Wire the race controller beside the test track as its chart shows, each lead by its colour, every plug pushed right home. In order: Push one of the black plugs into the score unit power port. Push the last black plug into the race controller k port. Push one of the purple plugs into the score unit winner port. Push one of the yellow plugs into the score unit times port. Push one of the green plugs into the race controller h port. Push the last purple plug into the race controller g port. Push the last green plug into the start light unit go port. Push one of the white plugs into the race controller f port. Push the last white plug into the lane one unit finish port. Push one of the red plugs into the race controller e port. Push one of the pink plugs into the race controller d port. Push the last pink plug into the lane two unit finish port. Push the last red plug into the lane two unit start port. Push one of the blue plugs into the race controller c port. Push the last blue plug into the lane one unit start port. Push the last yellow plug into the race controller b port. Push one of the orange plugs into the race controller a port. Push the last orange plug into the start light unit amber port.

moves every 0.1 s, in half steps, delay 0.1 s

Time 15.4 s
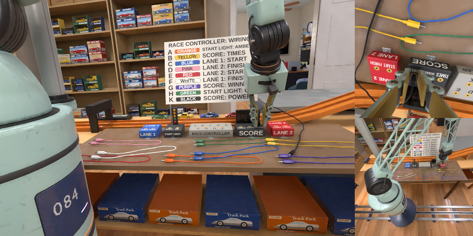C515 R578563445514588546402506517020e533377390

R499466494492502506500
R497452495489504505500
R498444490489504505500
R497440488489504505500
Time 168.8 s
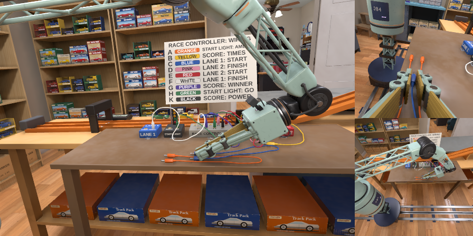C515 R516573399413548511512500599011e503454376

R497458503494502472500
R497448508491500467500
R500446513492500464500
R500444520493498466500
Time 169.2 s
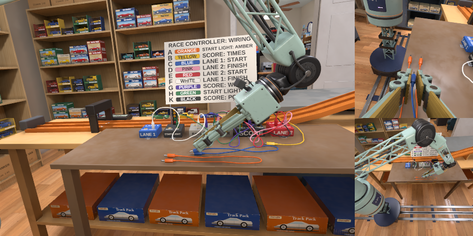C515 R515564400424564510515502599011e497431377

R502442523492498464500
R503440531492496464500
R503440536493496461500
R505442544494494459500
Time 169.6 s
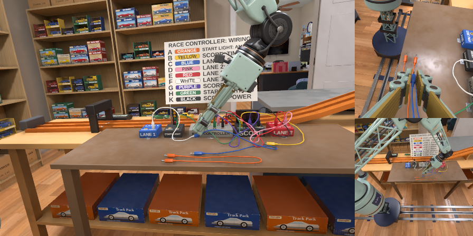C515 R515552406444582505513503599011e484402382

R506442550495492456500
R510446559493492452500
R511454567494490450500
R513462576496488449500
